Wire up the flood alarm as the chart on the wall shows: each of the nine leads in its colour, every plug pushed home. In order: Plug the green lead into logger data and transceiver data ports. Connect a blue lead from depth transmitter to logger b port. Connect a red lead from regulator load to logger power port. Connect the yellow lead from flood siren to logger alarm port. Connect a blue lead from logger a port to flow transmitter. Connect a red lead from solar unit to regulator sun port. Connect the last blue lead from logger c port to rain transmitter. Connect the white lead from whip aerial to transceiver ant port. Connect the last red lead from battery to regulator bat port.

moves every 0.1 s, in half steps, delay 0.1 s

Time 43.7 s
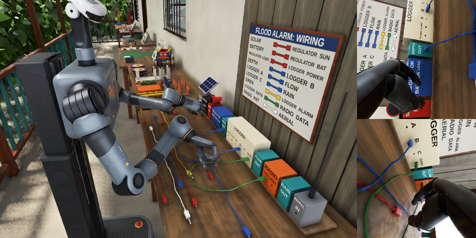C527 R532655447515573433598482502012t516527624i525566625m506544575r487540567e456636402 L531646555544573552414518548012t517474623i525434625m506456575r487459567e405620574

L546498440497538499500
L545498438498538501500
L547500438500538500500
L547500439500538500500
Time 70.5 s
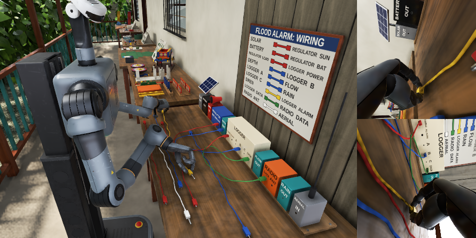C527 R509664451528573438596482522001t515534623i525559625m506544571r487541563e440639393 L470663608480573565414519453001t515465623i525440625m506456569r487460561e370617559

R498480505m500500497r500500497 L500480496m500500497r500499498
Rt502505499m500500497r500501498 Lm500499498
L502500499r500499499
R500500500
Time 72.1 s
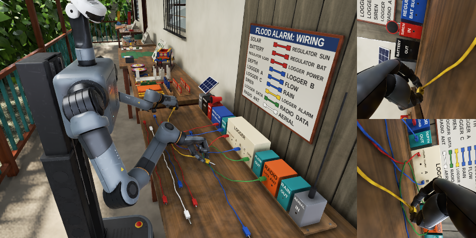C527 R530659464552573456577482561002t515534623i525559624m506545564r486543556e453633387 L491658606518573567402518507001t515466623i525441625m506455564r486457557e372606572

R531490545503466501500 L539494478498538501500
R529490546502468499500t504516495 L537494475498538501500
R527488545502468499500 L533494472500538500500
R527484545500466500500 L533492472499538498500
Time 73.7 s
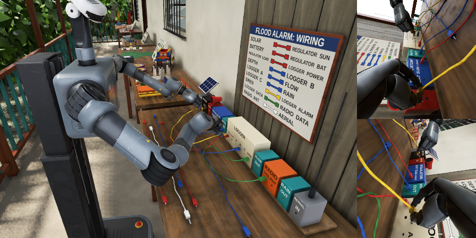C527 R552645496566574514499482598001t515535623i525559625m506545564r486543556e485606385 L532644578565573520454518587001t515466623i525441625m506455564r486457556e409580594

Rt504506498i499493497 Lt504493498i499509497
Ri499493498 Lt504492498
R500500500 L500500500i499509497
hold
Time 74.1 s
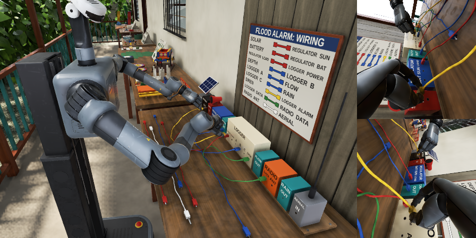C527 R552645496566574515498481598003t517533623i525560625m506545564r486543556e486605385 L532644577565573520454518587003t516467624i525441625m506455564r486457556e409580594

hold
hold
R500516500501496502500 L500516500498502501500
R502534499499492503500 L502532499499504503500
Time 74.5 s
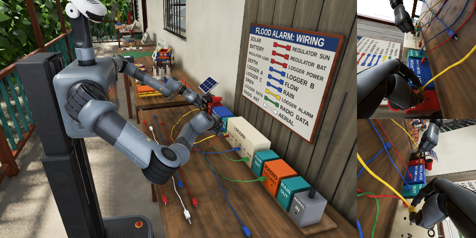C527 R552645497566574515498481598003t517533623i525560625m506545564r486543556e486605385 L532644578565573520454518587003t517467624i525441625m506455564r486457556e410580594

R502542499499490503500 L502540499
R504540500501490502500 L504540500499504503500
R509528500500492500500t501507498 L509528500
R514514502500496500500 L514514502t501491497
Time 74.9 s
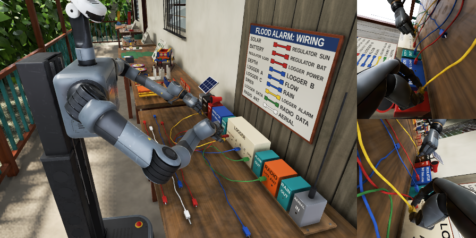C527 R552654497563575520492481598003t517533623i525560625m506545564r486543556e486605386 L533653577564574517456518588003t517467624i525441625m506455564r486457556e412585593

R514506502 L513506505
R512502501 L512500503
R511498504 L510500502
R512500503 L512498501
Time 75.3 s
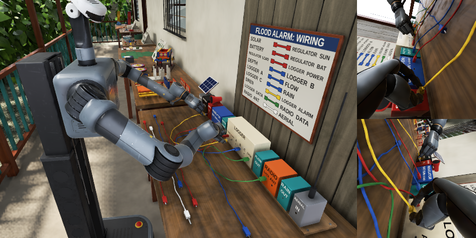C527 R555655497563575520491482598002t516533623i525560625m506545564r486543556e488604388 L536654578564575517456518588002t516467623i525441625m506455564r486457556e415587593

R512502501 L512500503
R511502500 L511500504
L505500502
R504500500t500508498i499491497
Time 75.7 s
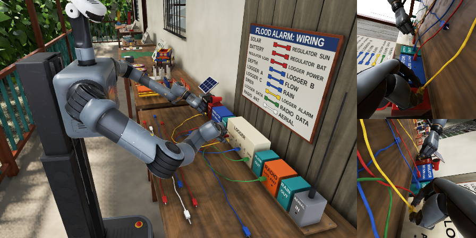C527 R557656498563575520491481598002t517533623i525560625m506545564r486543556e489603389 L538654579564575517456518588002t516467623i525441625m506455564r486457556e417588592

Rt500510497i499489496
Rt501512497i499488496
Rt502513496i499486495
Rt502515495i499485494
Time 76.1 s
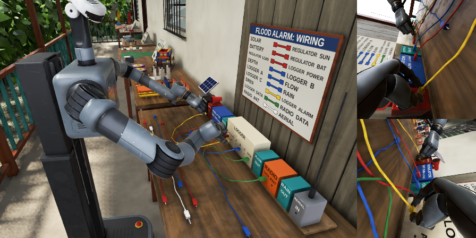C527 R557656498563575520491481598002t516534623i525559625m506545564r486543556e489603389 L538654579564575517456518588002t516467623i525441625m506455564r486457556e417588592

Rt503517494i499483493 L503502501500498500500
hold
hold
Lt502491498
Lt502489497i499511496
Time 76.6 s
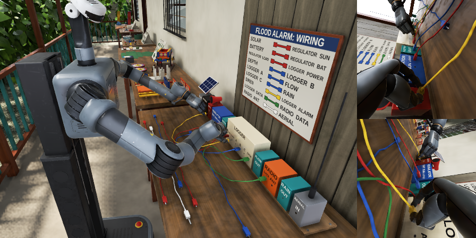C527 R557656498563575520491481598001t516534623i525559625m506545564r486543556e489603389 L538654579564575517455518588002t516467623i525441625m506455564r486457556e417588592

Lt503487497i499513495
R504502500t504523491i498477489 L505502502t503480493i498520491
R508502499500502500500t504525490i498475488 L508502503t504474490i498525488
R513504499t504526489i498474487 L512502503t505472488i498527486
R520506500500504500500 L517504503500498500500
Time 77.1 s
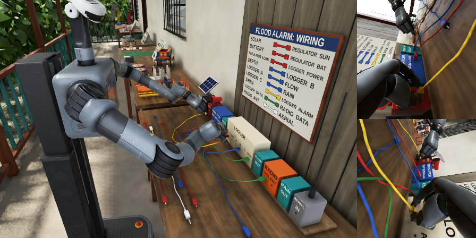C527 R558656498563575520491481598000t515535622i525559625m506545564r486543556e489603389 L538654579564575518455518588001t514466623i525442625m506455564r486457556e418588592

R524506500 L522506505500496500500t506473489
R527506501 L525506506
R529504502 L526502508
R534506502 L530504508
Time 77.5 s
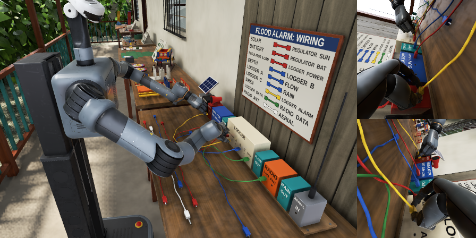C527 R559656498563575519493481598000t514536622i525559625m506545564r486543556e489604391 L540655579564575518454518587000t514465623i525442625m506455564r486457556e420589592

R537508503 L535504510
R535508504 L535504510
R529506500 L527504507
L519502509
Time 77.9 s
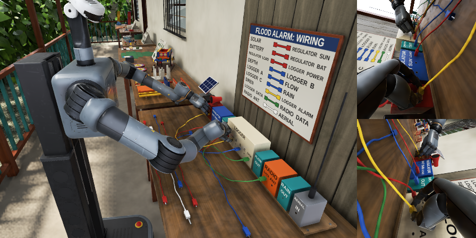C527 R562656499563575519493481598000t514536622i525559625m506545564r486543556e491602393 L543655580564575518454518587000t514465623i525442624m506455564r486457556e423590591

hold
hold
R514504498t503513496i499486495 L513502505t503486496i499514495
R506502499t499500500i500499500 L505500502t500499500i500500501
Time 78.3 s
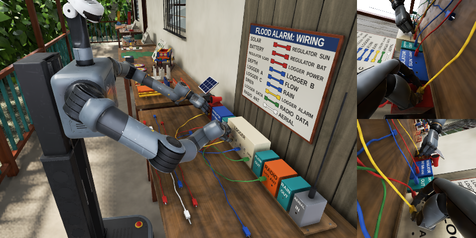C527 R562656499563575519493481598000t514536622i525559625m506545564r486543556e491602394 L543655580564575518454518587000t514465623i525442624m506455564r486457556e423590591

R502502499t500499500i500501500 L501500502t500501500i500499500
R497500499t500499500i500501500 L500500500t500501500i500499500
R497496497t500498500i500501500 L497496499t500502499i500499499
R495490498t500497500i500502500 L495490498t500502499i500498499
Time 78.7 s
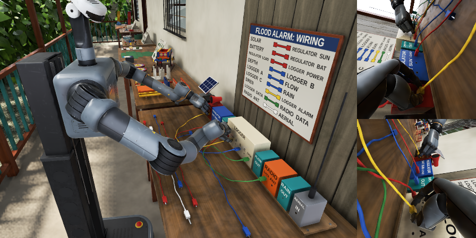C527 R562655499563575519493481598004t514533622i525562625m506545564r486543556e490603392 L543654580564575519454518587005t514468623i525439625m506455564r486457556e422589592

R488476499t501495500i500504499m500499504r500499504 L488480497t502506500i501494500m500501504r500501504
R480462494t502495501i500504499m500499507r500499505 L480468496m500501507r500502506
R473456475500506500500t502496501m500499507r500499505 L473460488500496500500t502504501m500501507r500502507
R472458453500514500500t502497501i500501500m500500506r500499505 L468462477500490500500i500499500m500500506r500501505
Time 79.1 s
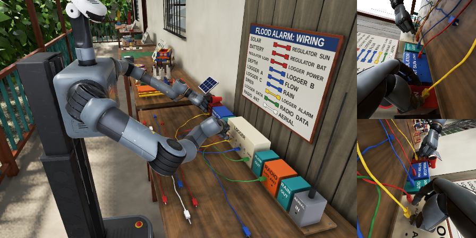C527 R559650498564575518493481598010t515528623i525566624m506543569r487542560e490601389 L540649579564574519453518587012t516473623i525434625m506457569r487459561e419586593

R481478432500524500500m500500505r500499505 L472476471502480499500t501500500m500500504r500500504
R491498416500534500500r500499504 L481490467502472499500m500499503
R498510411498538501500 L487502466500468500500r500500502
R499512410497538499500 L488508468500466500500
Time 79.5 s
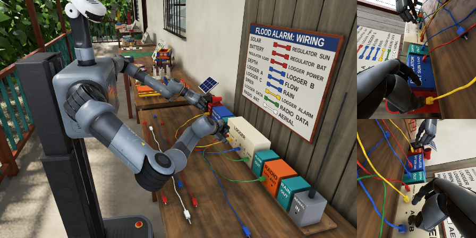C527 R555646482566575505513481597012t516526624i525566624m506543574r487540566e482605379 L535645573560574530440518578012t517474623i525434625m506456574r487459566e412581594

R498510411499538498500e451526465 L486508469500466500500m500500501e499512498
R496510412500538500500 L485506467502466499500e504514498
R496510412500538500500 L486506469502466499500e509522496
R498510411499536498500 L486508469500468500500e512532492
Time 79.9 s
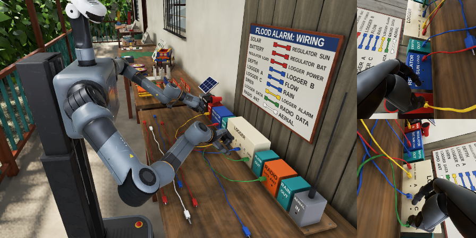C527 R555648462565575487539482590012t516526624i525566624m506543575r487540566e471611370 L531646567551574544422518560012t517474623i525434625m506456575r487460567e411583593

R498510411497538499500 L488510468502466499500e517542490
R498510413498538501500 L488508468502466499500e518552486
R498510413500538500500 L488508468502466499500e520560480
R499510410499538498500 L486508469500466500500e524560476
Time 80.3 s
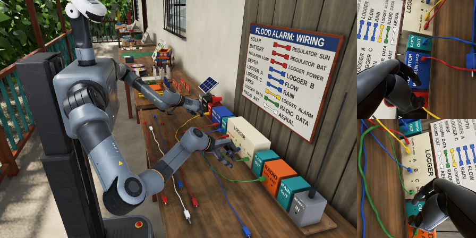C527 R555650442559575470563482576012t516526624i525566624m506543575r487540566e463614365 L528648561539574556409519538012t517474623i525434625m506456575r487460567e415592591

R499510409497538499500 L488508468500466500500
R498508411498536501500 L488508468503466501500
R498508411500536500500 L488508468503466501500
R499508410499538498500 L486508469502466499500
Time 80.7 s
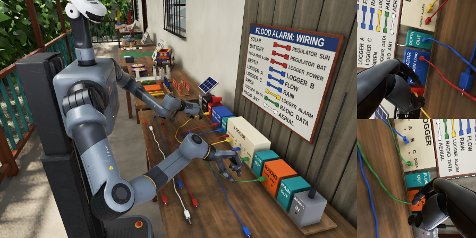C527 R554651422548575454581482556012t516526624i525566624m506543575r487540566e456615361 L525650554523574564403518514012t517474623i525434625m506456575r487460567e420606585

R499510410497538499500 L486508469502466499500
R499510410498538501500e488496492 L488508468500466500500
R499510409498538501500 L489510470500466500500
R501508410498536501500 L489508470503466501500
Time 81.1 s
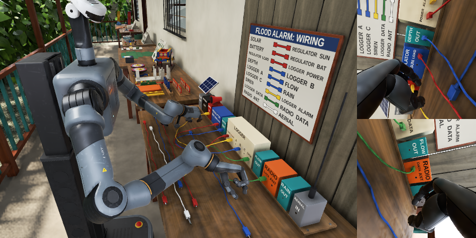C527 R554653402534574442593482531012t516526624i525566624m506543575r487540566e451615359 L521652547506574567402519489012t517474623i525434625m506456575r487460567e428618575

R501508414500534500500 L486508469503466501500
R499508419499532498500 L489508470500468500500
R497506435497526499500 L490508472500468500500
R499504454498520501500e504498498 L490506474502472499500
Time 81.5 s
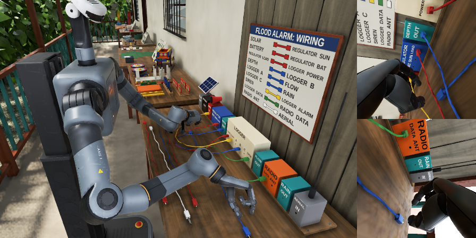C527 R553655382518574435598481506012t516526624i525566624m506543575r487540566e449615359 L518654540487573567409519462012t517474623i525434625m506456575r487460567e436628560

R500502476500512500500 L493504484500482500500
hold
hold
hold
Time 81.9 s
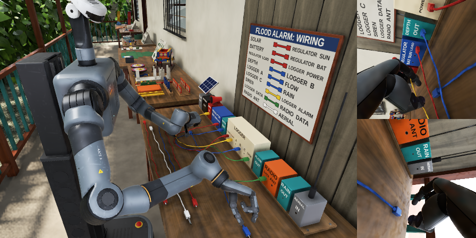C527 R553656378514574434598481500012t516526624i525566624m506543575r487540566e449615358 L517655537482573566413519455012t517474623i525434625m506456575r487460567e438630556

hold
hold
R502516499 L499520507e484512489
R502532499499498503500 L497538512503500501500e471520484
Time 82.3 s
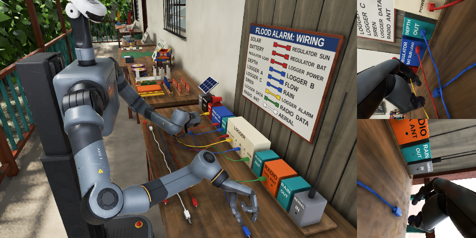C527 R553656379514574434598481500012t516526624i525566624m506543575r487540566e449615358 L517655537482573566413519455012t517474623i525434625m506456575r487460567e438629556

R500540500 L497548508
R500540500 L499548503500500500500
R499534498 L502534495
R499524498 L503516488
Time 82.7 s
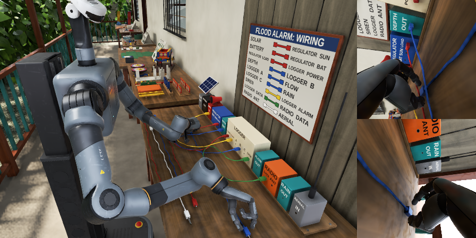C527 R553664379514574434598483501012t516526624i525566624m506543575r487540566e449617360 L516665539481573566413518455012t517474623i525434625m506456575r487460567e434633553

R500512500
R500508500 Lt503501501
Rt502499500
Rt503499500 Lt504502501
Rt503502500i500499500 Lt504499501i500502500
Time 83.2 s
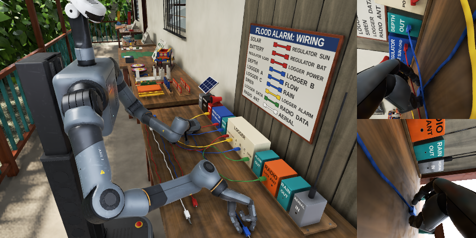C527 R553666379514574434598482501011t514527623i525566624m506543575r487540566e449618361 L516666538481573566413519455011t514472623i525434625m506456575r487460567e435633552

Rt503504501i500497501 Lt503496500i500504500
Li500504500
Rt502504500i499495500 Lt502495500i499505500
Rt502506500i499493500 Lt502495500i500505500
Rt502506500i499492499 Li499506500
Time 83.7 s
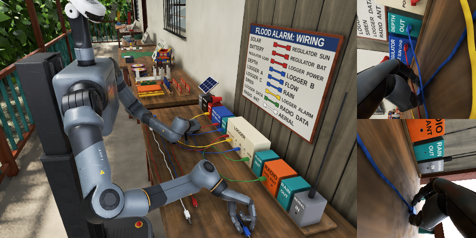C527 R553666379514574434598482501008t515529624i525565626m506543575r487540566e449618361 L516666538481573566413519455007t515469623i525436625m506456575r487460567e435633552

Ri499492499 Lt501496500i499507499
Rt500501500 Lt501498499i500505498
Rt501505498i499490497 Lt501493498i499510497m500500498r500500498
Rt502510497i499486495m500500497r500500497 Lt502488496i499514495m500500497r500500497
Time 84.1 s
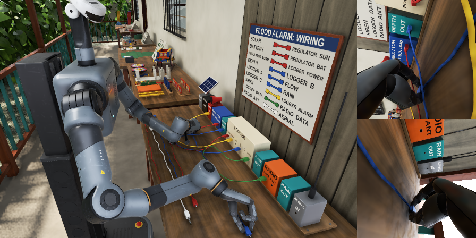C527 R554666379515574434598482501003t516533624i525562626m506543575r487540566e449618361 L517666538482573566413519455003t516467624i525438626m506456575r487460567e435633552

R497506497t502514495i499483493 L499504498t502488496i499515494
R496494502m500500497r500500497 L498492496t502488496i499516494m500500497r500500497
R496478506m500500497r500500497 L499476492m500500497r500500497
R499466507500500500500t503511497i499487496m500500497r500500497 L502464490t503490497i499512496m500500497e502502490
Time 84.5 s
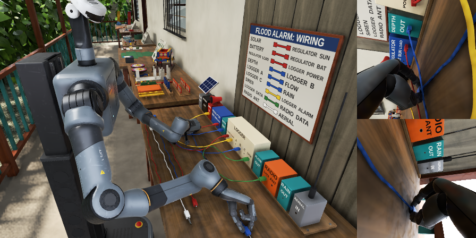C527 R553666379514574434598482501001t515534623i525559625m506543572r487540563e449618361 L516665537482573566413519455001t515465623i525440625m506456572r487460563e435633552

R497466508t503507498i499491497m500500497r500500497 L503466492t503494499i499508498m500500497r500500497e498508481
R498478505i499493498m500500497r500500497 L500480496t503495499i499506498m500500497e495508485
Rm500500497r500501498 Lm500500497r500499498
hold
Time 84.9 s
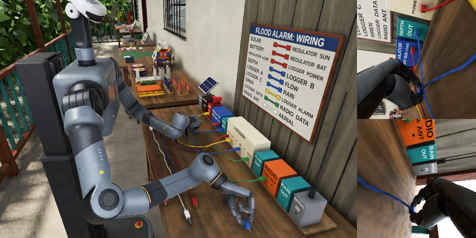C527 R553659380514574434598482501002t515533623i525559625m506544568r487540559e449616360 L517659536481573566413518455002t516467623i525440625m506456567r487460560e435634549

Rm500501499r500502499 Lr500499499
R501500502500498500500t503509498i499491497 L502498499500502500500t502492498i499508498
R510500508500486500500i499490497m500501499 L515498495500512500500t502491498m500499499r500499499
R522500514500472500500t503510498m500501498r500500499 L529500491500524500500i499509497m500499498r500499498
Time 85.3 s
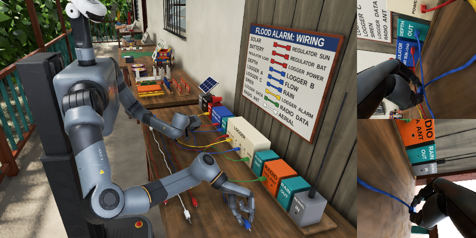C527 R553659380515574434598482502002t515533623i525559626m506544566r487542558e449616360 L517659536482573566412518455002t516467623i525440625m506456566r487458559e435634549

R526500519500466500500 L535500486500530500500
R526498523500464500500t503511497i499489496r500500499e502474479 L536498482500532500500
R521498528500464500500t504512496i499487495m500500499 L532496475499534498500t502489497i499511496m500500499
R518498529502464499500t504514495i499485494 L525496469499534498500t503487496i499512495
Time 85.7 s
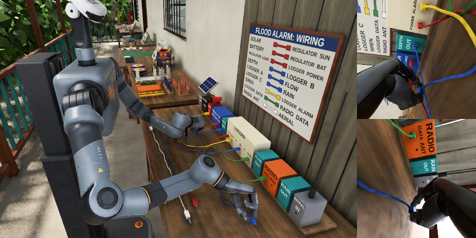C527 R559659385529573439595483524002t515534624i525559626m506545564r487542557e449612357 L525659533495573569405518474002t516466624i525440625m506455564r486457557e436632553

R512498532502464499500t504516495i499484494 L518496461500534500500t503486496i499514495
R508496532502464499500t504518494i498482493 L512494459500534500500t503488496i499512496
R504496533500462500500t504516495i499484494 L508492459499534498500t502492498i499509497e500488520
R498496534500464500500t505517495i499482493 L505494458497532499500t503492498e501488522
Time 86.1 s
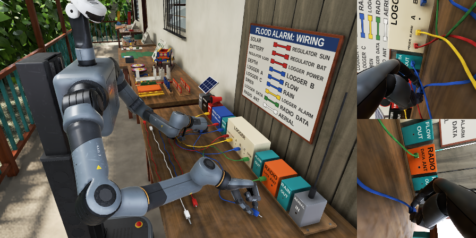C527 R562659392544574449585482549002t515534623i525559625m506545563r486542557e449608354 L530658525513572568402518499002t515466623i525440625m506455563r486457557e436631556

R493494534503464501500t505519494i498480492 L505494458498532501500
R491494533503464501500 L505494458500534500500
R490494531500464500500 L510492458500534500500
R488496532500464500500 L512492459500534500500
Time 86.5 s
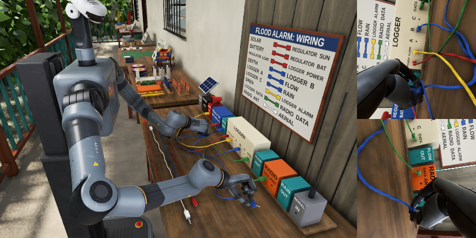C527 R561658400556574463569482570001t515534623i525559626m506545563r486542557e448603350 L533656516529573562405519523002t515466623i525440625m506455563r486457557e437628560

R491494533502464499500 L517490460498532501500
R493492534500464500500 L521488460498532501500
R495494533501464502500 L527486462500534500500
R498492536503464501500 L531486462499534498500t502490497i499510496
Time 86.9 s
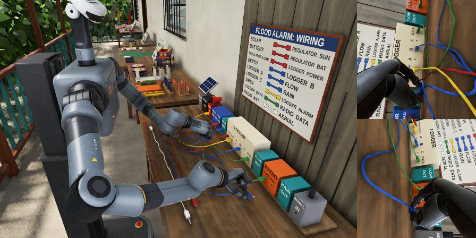C527 R559656408564574480547483586001t515534623i525559626m506545563r486542557e449597348 L537654507543573553413518546002t515466624i525440625m506455563r486457557e439625562

R505486550500466500500 L536486464497534499500t503488497i499512496e530472513
R512480567500466500500t506516495i499483493 L540484467498534501500t503487496i499514495
R526476578501468502500t506518494i498481492 L542484472498534501500t504485495i499515494
R536474580501470502500t506519493 L542484472498534501500t504483494i499517493
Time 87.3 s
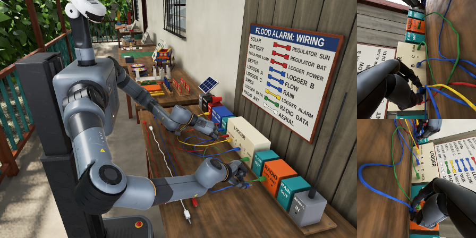C527 R560653419567574497523482596001t515534623i525559626m506545563r486542557e458590349 L546651498556573540428518567002t514466623i525441625m506455563r486457557e446620565

R538472575500474500500 L542484472500534500500t505481493i499518492
R532478562500478500500 L541484473500532500500t505482494
R524482548500482500500 L534486478500526500500
R517488532501488502500t505516495i498483493 L524488485498518501500
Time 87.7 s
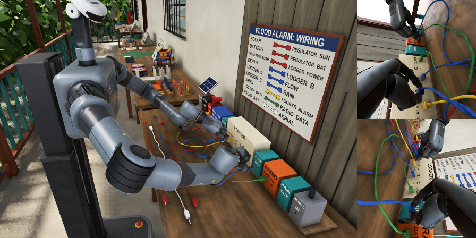C527 R568648436566574510504482598001t515534623i525559626m506545563r486542557e473583356 L555647492564573525447518583001t513465623i525441625m506455563r486457557e453613567

R507494516501494502500t505514496i499485494r500501499 L511494491498510501500
Rt505509498i499490497 Lt506485495i499516494
Lt505490498i499510497
Rt504510497 Lt505492498i499509497
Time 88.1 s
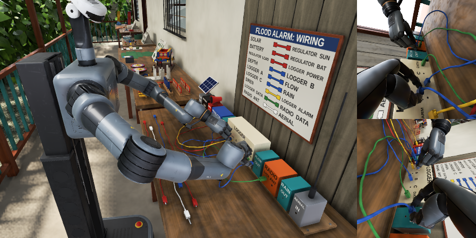C527 R570647441565575514499482598002t516533624i525559626m506545563r486543556e478580359 L559646489566573519454518587001t513466623i525441625m506455563r486457557e457609567

Ri499490496
hold
hold
hold
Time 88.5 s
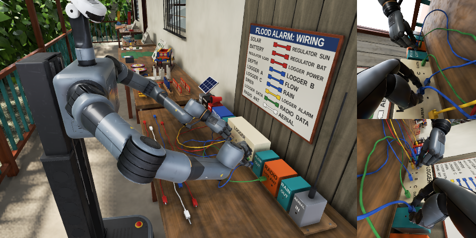C527 R570647440565575514499482598003t517533624i525559626m506545563r486543556e478580359 L559646489566573519454518587002t515467624i525441625m506455563r486457557e457609567

hold
hold
hold
hold
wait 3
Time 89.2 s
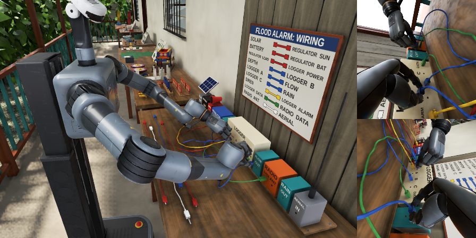C527 R570647440565575514499482598003t517533624i525560626m506545563r486543556e478580359 L559646489566573519454518587002t515467624i525441625m506455563r486457557e457609567

Rt501510497
hold
hold
Lt502491498i499509497
hold
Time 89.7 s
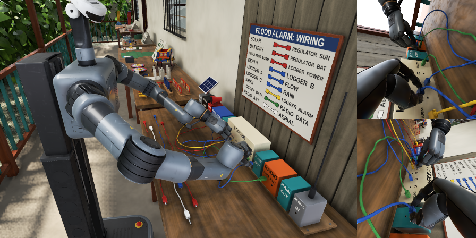C527 R570647440565575514499482598002t516534623i525559625m506545563r486543556e478580359 L559646489566573519454518587002t515467624i525441625m506455563r486457557e457609567

hold
hold
hold
hold
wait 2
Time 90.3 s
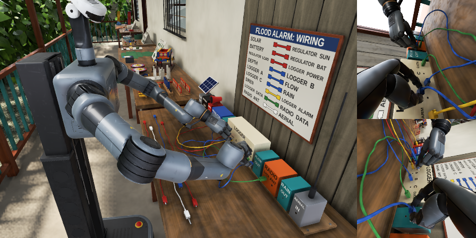C527 R570647440565575514499482598002t516534623i525559625m506545563r486543556e478580359 L559646489566573519454518587003t515467624i525441625m506455563r486457557e457609567

hold
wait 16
R500514500 L502514499500498500500
R501528502 L504528500499494503500
R503536503500502500500t504510497 L506536499500492504500
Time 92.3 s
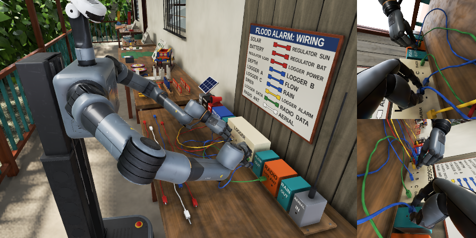C527 R570649440565575514499482598002t516534623i525559625m506545563r486543556e478581359 L559648489565573520453518586002t515467624i525441625m506455563r486457557e457610566

R505532502 L509534500499494503500
R508522503 L510526502499496503500
R512510503 L513512505
R513502505 L514502502
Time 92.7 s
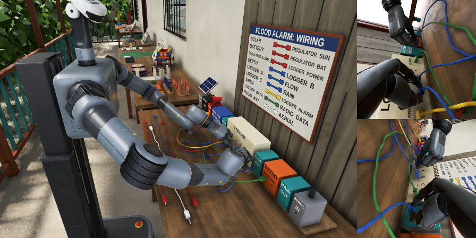C527 R571655441565575514500482598002t517533623i525560625m506545563r486543556e478587361 L561654490562575522449518584003t515467624i525441625m506455563r486457557e456614563

R512502503 L512502503
R510500502 L510500502
R509500500 L510498502
Lt501490497
